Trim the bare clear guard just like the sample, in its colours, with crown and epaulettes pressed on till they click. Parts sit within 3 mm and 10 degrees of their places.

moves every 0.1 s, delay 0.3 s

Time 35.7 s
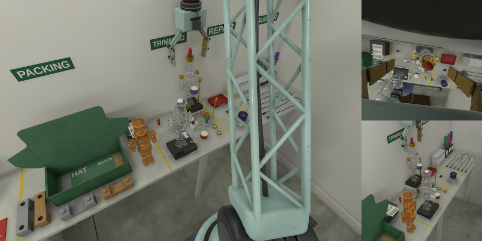C546 R508613464500600500586500551176e522472361

hold
R502501498
R504504495500499500500
R508507488500496500500
R513512481500494500500
R520517474501493500500
R525521468501491501460
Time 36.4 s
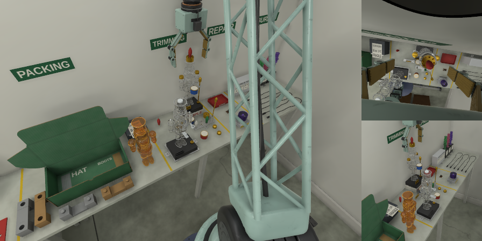C546 R510615461500600500585500553176e523471360

R528524465500490501460
R530527466500490500460
R531529469499490499460
R533530470499490499460
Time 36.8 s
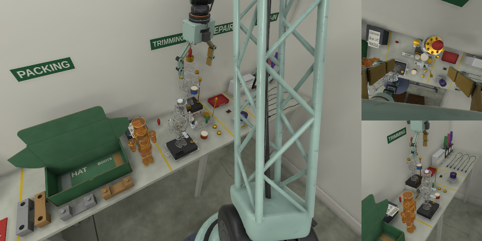C546 R518622451499600501579500562173e527468356

R533532472499491499460
R533532473499491499460
R533533475499491499460
R533534475499491499460
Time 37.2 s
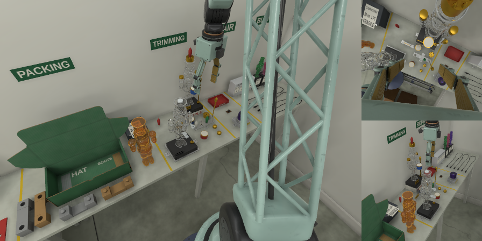C546 R533637436499600502567500574110e535466354

R532535476499492498467
R530535478499492498500
R524535483499493498500
R517532488499495499500
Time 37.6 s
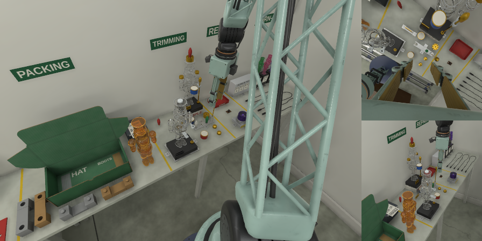C546 R546650427498600501558500582059e541468357

R509525493
R504517497
R500509499
hold
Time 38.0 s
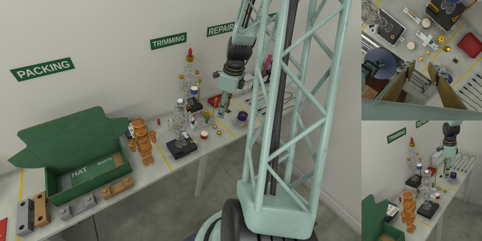C546 R555664420499600500550501586048e548474364

hold
hold
hold
hold
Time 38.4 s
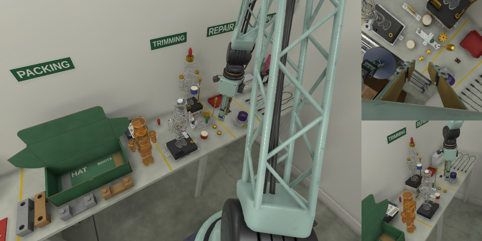C546 R555667420500600500550500586048e549477368

R500505500e499504500
R500512500e499512500
R500521499e500520501
R500526500e500524503
R500525500e500524502
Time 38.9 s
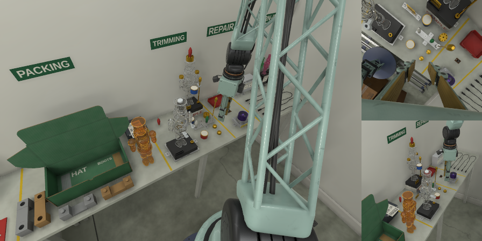C546 R555668420500600500550500586048e549476368

R500523500e500522500
R500521500e500521499
R500522501e500521499
R500522500e500522500
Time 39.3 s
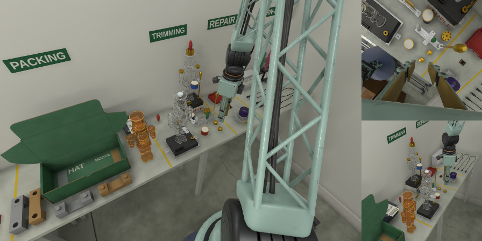C546 R555669420500600500550501586048e549477369

R500521500e500521500
R500518500e499519498
R500511500e499513495
hold
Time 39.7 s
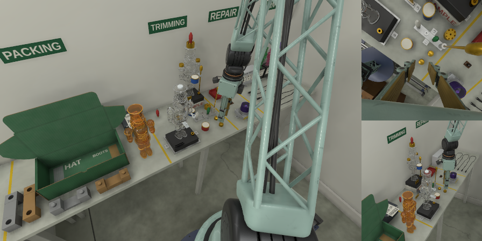C546 R555669420500600500550500586048e549477369

hold
hold
hold
hold
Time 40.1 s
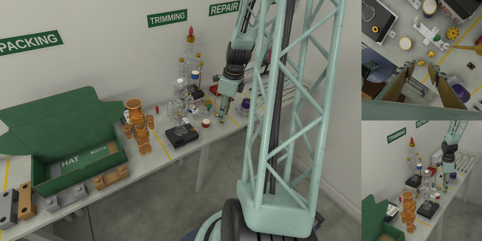C546 R555667420500600500550500586048e549477367

R501505499
R501510499
R500514499
R500516500
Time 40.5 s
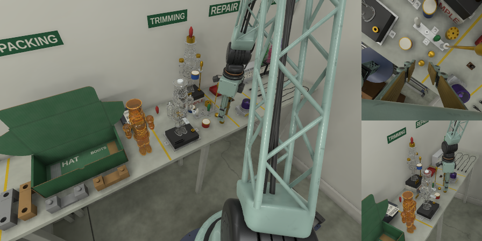C546 R555668420500600500550500586048e549477368

R500515500
R500512500
hold
R500502500
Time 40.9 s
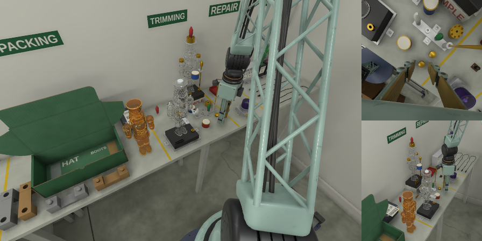C546 R555674419500600499550501586048e550481372

hold
R500500500500500500460
R500500500500500500460
R500500500500500500460
hold
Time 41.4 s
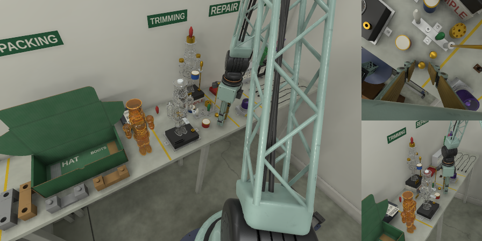C546 R555675419500600500550500586048e550482374

R500500500500500500462
hold
hold
hold
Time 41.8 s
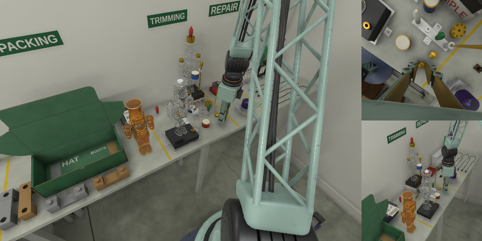C546 R555675419500600500550500586026e550482374

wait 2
R500496500
R500490500500499500500
R498479499500498500500
R495470498500497500500
R488460496500493500500
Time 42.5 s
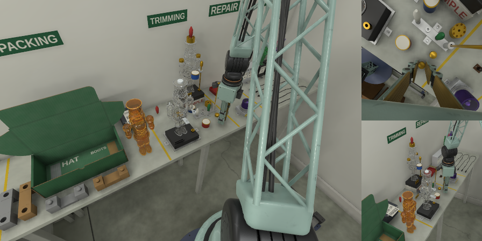C546 R555674419500600500550500586025e550481372

R481456494500488500500
R475454491499484500500
R472456490499482500500
R471457490498482500500
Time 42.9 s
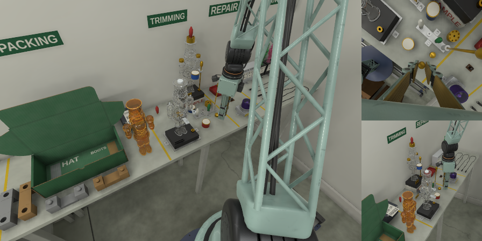C546 R553663418500600501545499589025e547474364

R470457490498482501500
R470457490498481501500
R470458489499481501500
R470459489499481502500
